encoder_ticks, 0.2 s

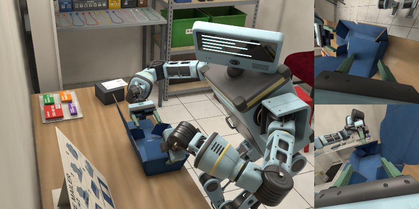R joints 103 47 -75 106 -32 35 -70, 509 -27 87, 0 99 -13, 100 0 -5, 83. L joints 116 56 -67 107 114 -76 52, 505 175 88, 1 -62 -78, -1 78 -62, 68. Torso joints 299. Base. Camera 915 1154 917, -30 -81 -51, -94 33 3
3224,2580,1193,3253,1683,2446,1251,83,3363,2680,1281,3262,3343,1181,2636,68,299,0,0,2048

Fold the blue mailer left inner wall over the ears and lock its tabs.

3217,2575,1189,3242,1682,2453,1247,67,3364,2679,1280,3261,3341,1180,2637,68,299,0,0,2048
